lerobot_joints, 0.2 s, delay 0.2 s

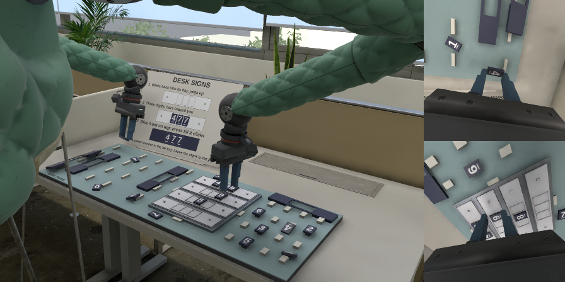R joints 71 73 -109 121 62 -59 9, 537 -402 76, 3 4 -100, -74 68 1, 30. L joints 76 8 -105 54 91 -80 11, 900 -12 68, -19 14 -97, 60 80 0, 33. Torso joints 818. Camera -483 -436 560, 94 8 -34, 9 -100 3
{"right_j1.pos": 70.6, "right_j2.pos": 72.5, "right_j3.pos": -109.1, "right_j4.pos": 120.9, "right_j5.pos": 62.4, "right_j6.pos": -59.0, "right_j7.pos": 9.1, "right_grip.pos": 27, "left_j1.pos": 75.5, "left_j2.pos": 7.8, "left_j3.pos": -105.4, "left_j4.pos": 53.6, "left_j5.pos": 90.6, "left_j6.pos": -80.2, "left_j7.pos": 10.9, "left_grip.pos": 30, "t1.pos": 817.7}

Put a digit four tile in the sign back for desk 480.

{"right_j1.pos": 65.2, "right_j2.pos": 84.6, "right_j3.pos": -108.1, "right_j4.pos": 126.0, "right_j5.pos": 51.5, "right_j6.pos": -50.4, "right_j7.pos": 46.0, "right_grip.pos": 27, "left_j1.pos": 77.2, "left_j2.pos": 12.1, "left_j3.pos": -107.4, "left_j4.pos": 76.0, "left_j5.pos": 82.4, "left_j6.pos": -69.7, "left_j7.pos": 10.1, "left_grip.pos": 25, "t1.pos": 816.5}
